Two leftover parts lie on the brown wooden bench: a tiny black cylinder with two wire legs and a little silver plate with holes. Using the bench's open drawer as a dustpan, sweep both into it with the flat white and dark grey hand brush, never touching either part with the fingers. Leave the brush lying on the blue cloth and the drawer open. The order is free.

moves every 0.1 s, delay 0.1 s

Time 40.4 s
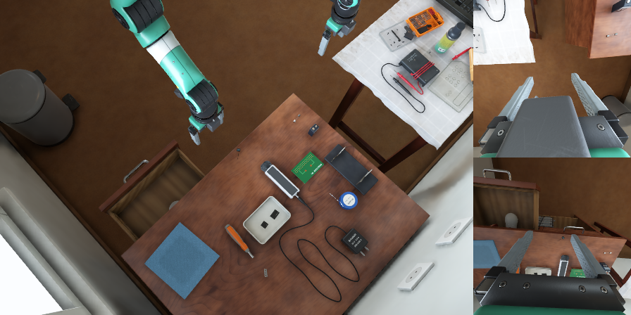C574 R479788351500600500572500569080e449684383 L572788422500600500428500431080e539680442

hold
B501496506
B502486521
B505473539
B507465552
B508464554
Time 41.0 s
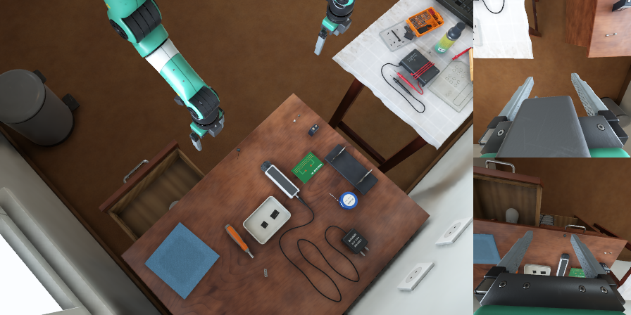C574 R480788344500600500565500576080e448684373 L567788422500600500434500424080e531680440

B506470544
B503483526
hold
hold
hold
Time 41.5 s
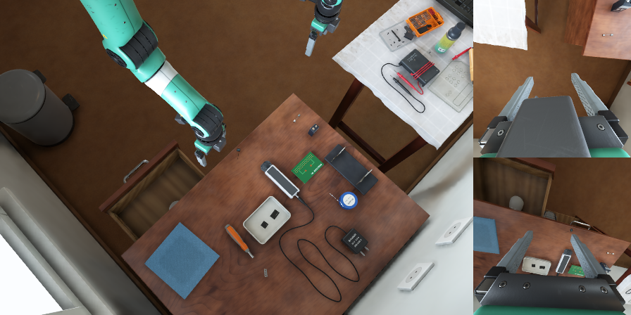C574 R482788337500600500559500581080e447684363 L562788423500600500441500419080e525680437

hold
hold
hold
R505498496497489500500 L504500513500494500500
R510496491495477499500 L509500529500486500500
R516493487492464499500 L512500552500476500500
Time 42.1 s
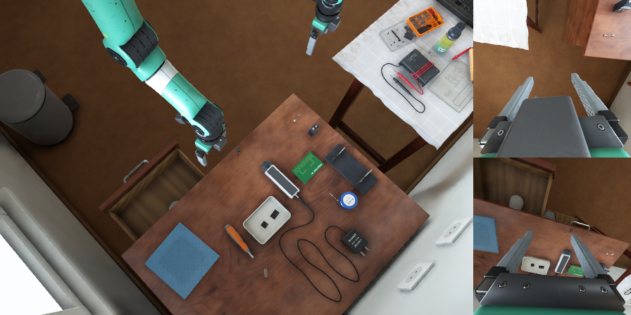C574 R483788336500600498551502586080e447684363 L563788426500600500446500416080e525680439

R519491484490457500500 L512500566500470500500
R522489483488453501500 L508500566500470500500
R524488484487451501500 L504500556501474500500
R525487484487451502500 L501500536501483500500
R526486486487451503500
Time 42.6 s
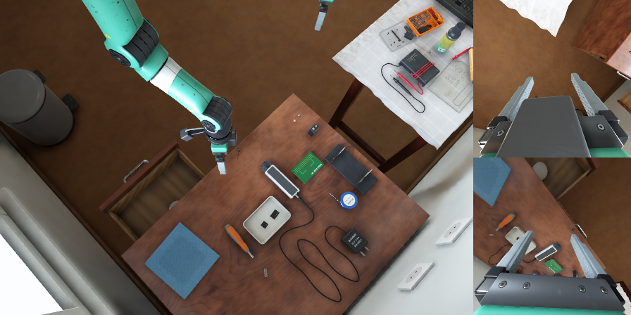C574 R492783330506599484489517598080e448683363 L566788449500600499480499402080e527680447

R527485487486451504500
R528485488485451504500
R529484490485452505500
R530483491484452506500
R531481492483453507500 L500500500
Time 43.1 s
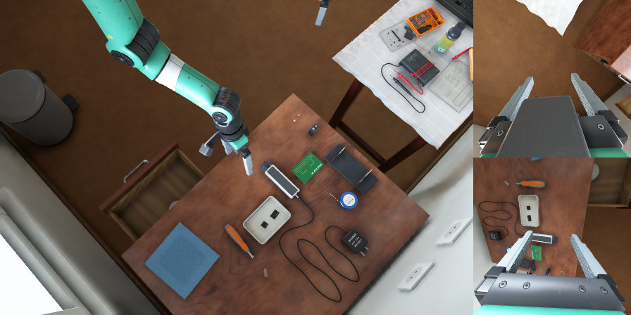C574 R503777325515595471429531563080e448683363 L566788451500600500482500402080e527680448

R531481493482453507500
R531480495482454508500
R532479497481454508500
R532478499480455509500
R532477501479455509500
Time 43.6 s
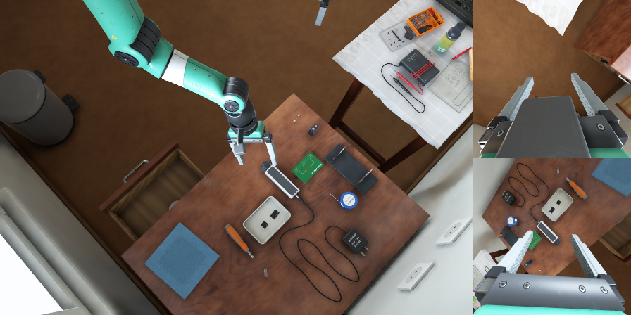C574 R516769323527588461404529498080e449683364 L566788451500600500482500402080e527680448

R532476502478455510500
R532476503477456510500
R530477504478461509500
R526480505480467508500
R517486504487478505500
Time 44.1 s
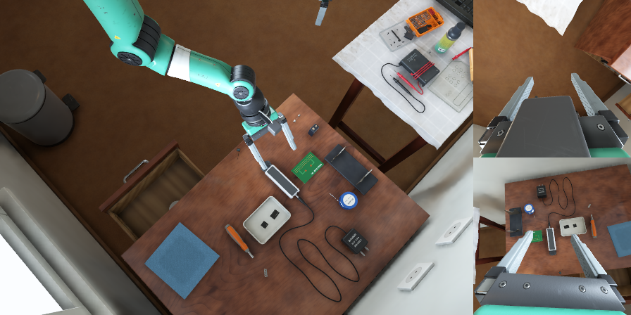C574 R528759324541579455421506439080e450683364 L566788451500600500482500402080e527680448

R508493502493488503500
R502498501
hold
hold
R500501500 L500501500
R500505500e500505500 L500505500e499505500
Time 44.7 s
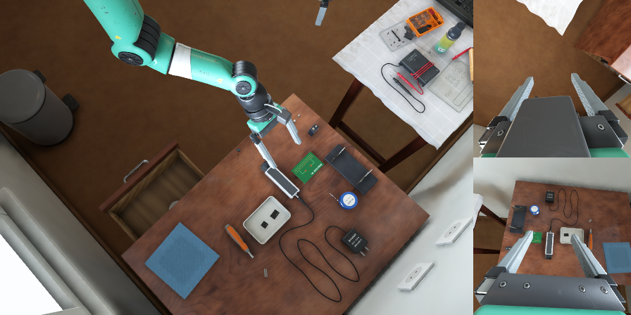C574 R530758325543578455428500431080e450683364 L566788451500600500482500402080e527680448

R500510500e500510500 L500510500e499511500
R500516500e500517500 L500517500e498518500
R500522500e500523500 L499522500e499523500
R500528500e501526500 L500528500e504524500
R500533500e503527499 L500533500e513523501
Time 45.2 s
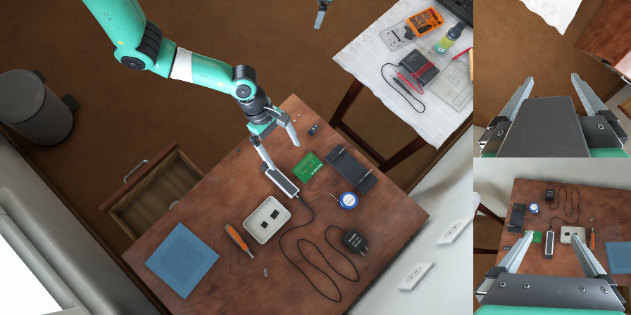C574 R530764325543578455428500431080e450690364 L566795451500600500482500402080e527686448

R500532500e502527500 L501532500e511524501
R500531500e502527500 L500532500e509524501
R500529500e500528500 L500529500e504526500
R500527500e500528500 L500528500e499528500
R500527500e499528500 L500527500e497529500
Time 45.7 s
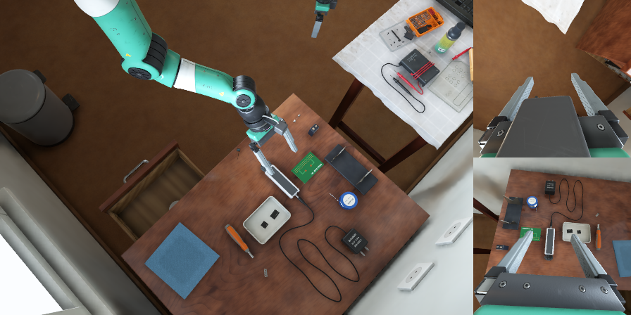C574 R530777325543578455428500431080e451701364 L566808451500600500482500402080e530696448

R500528500e500528500 L500528500e499528500
R500529500e500528500 L500529500e502527500
R500528500e500528500 L501528500e499528500
R500528500e499528500 L500528500e499529500
R500528500e500528500 L500528500e499528500
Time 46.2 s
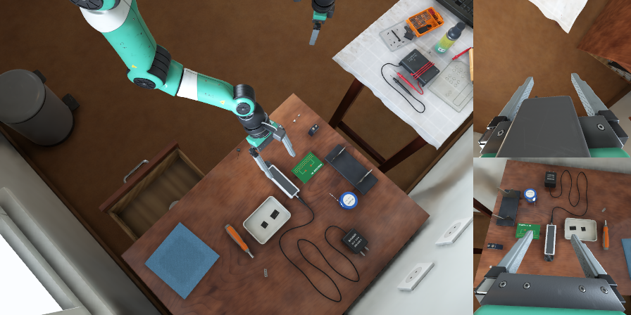C574 R530789325543578455428500431080e451713364 L566819451500600500482500402080e530708448

R500529500e500528500 L500529500e501528500
R500528500e500528500 L501528500e499529500
R500528500e499528500 L500528500e497529500
R500528500e499528500 L499528500e498529500
R500528500e500528500 L499528500e499528500
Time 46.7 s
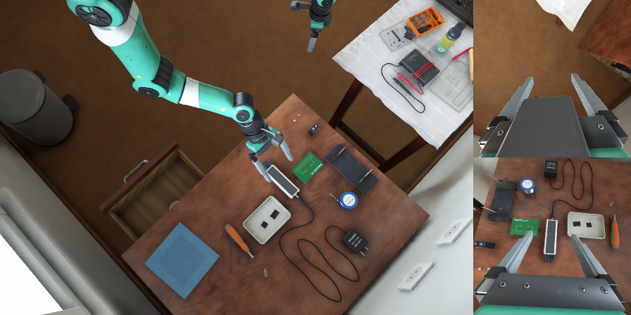C574 R530800325543578455428500431080e451724364 L566831451500600500482500402080e530720448

R500527500e499528500 L500527500e499528500
R500527500e499528500 L501527500e500527500
R500527500e499528500 L500527500e499528500
R500525500e499528500 L500526500e495530500
R500521500e497528501 L500521500e486532499
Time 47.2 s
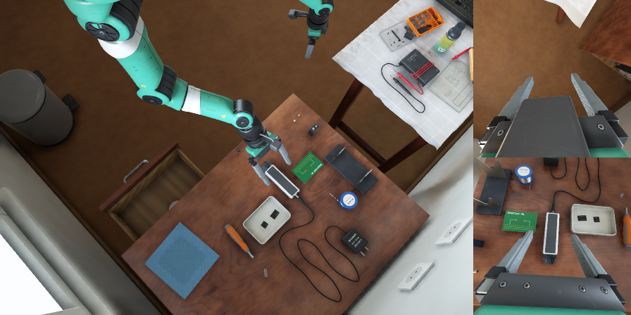C574 R530811325543578455428500431080e450736364 L566842451500600500482500402080e529731448

R500515500e497521501 L500515500e488525499
R500509500 L500508500e492515499
hold
hold
L500501500
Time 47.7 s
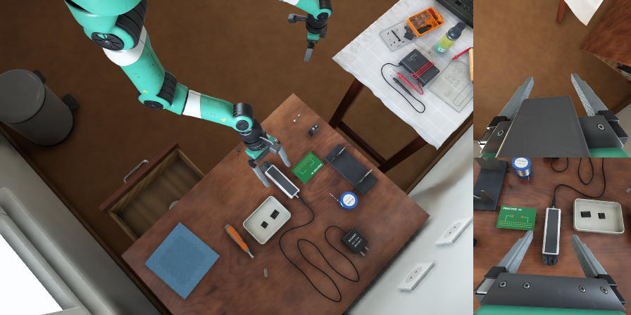C574 R531815325543578455428500431080e450741364 L566846451500600500482500402080e526738448

hold
hold
hold
R501507499500500500476
R503513498
R504518497500499500500
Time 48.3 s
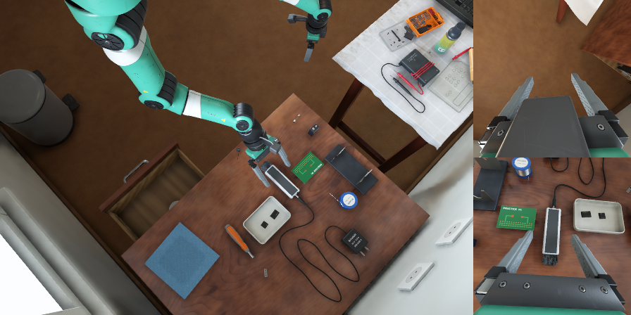C574 R531816325543578455428500431080e451741364 L566846451500600500482500402080e527738448

R504519497
R503514498
hold
hold
R500501500500500500460
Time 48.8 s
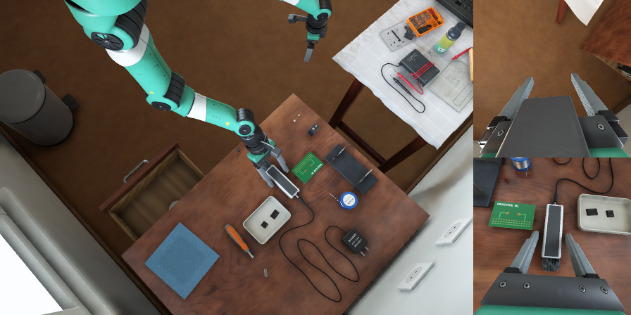C574 R532822324544578455428500430056e455741363 L566846451500600500482500402080e527738448

R499500500500500500460
R500500500500500500460
R500500500500500500490
R500499500500500500490
R500491500500500500490
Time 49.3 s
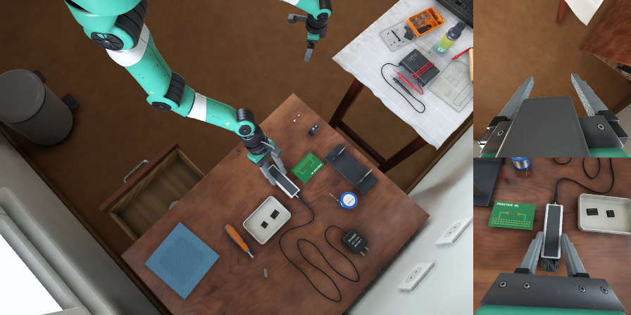C574 R532822324544578455428500430037e455741363 L566846451500600500482500402080e527738448

R500481500
R500473500
R500472500
R500479500
hold
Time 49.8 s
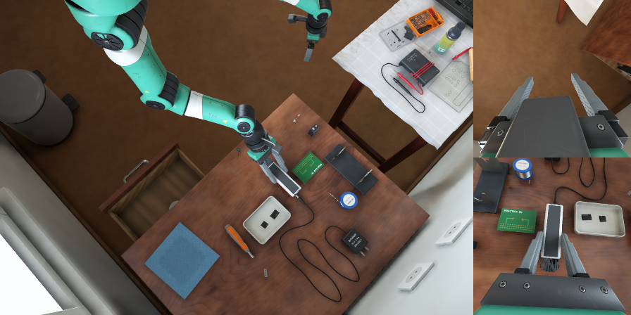C574 R532813324544578455428500430037e450741364 L566846451500600500482500402080e527738448

hold
hold
hold
R506491494495497495500
R513481490489493490500
R522467489481486483500
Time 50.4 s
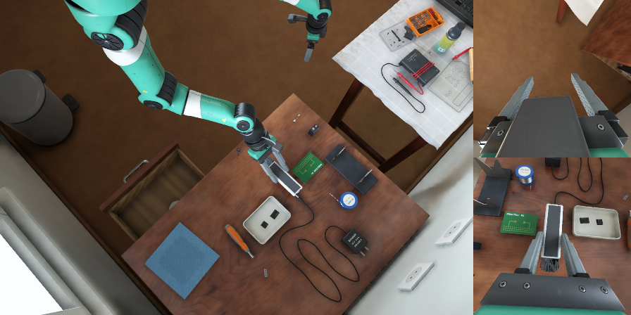C574 R534810322548574453430500428037e449741364 L566846451500600500482500402080e527738448

R527457493475479478500
R527453505473471477500
R523454516474466479500
R515465520479470485500
R507478518486477492500
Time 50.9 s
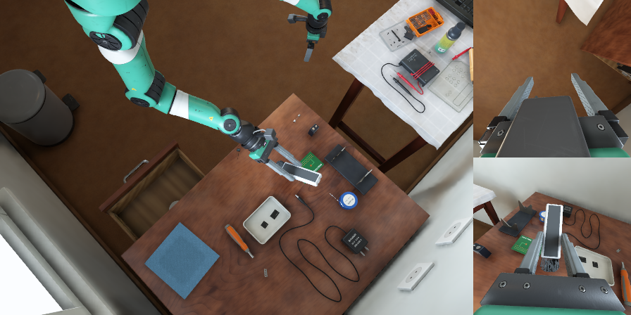C574 R543793324582539458459488410037e440741366 L566846451500600500482500402080e527738448

R502486513491485495500
R501488510492488496500
R501489509492489496500
R501490509492490496500
R501490509493490496500
